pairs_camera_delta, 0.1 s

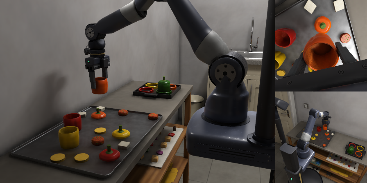R -168 -34 1153, 3 96 28, 53 -25 81, 69. Base. Camera 461, -3 -96 -28

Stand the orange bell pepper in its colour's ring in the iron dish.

position x=+36 y=-15 z=+35 rotation rx=+0.0 ry=+1.5 rz=+0.4 grip=-3 | base forward=+0 left=+0 turn_left=+0.0
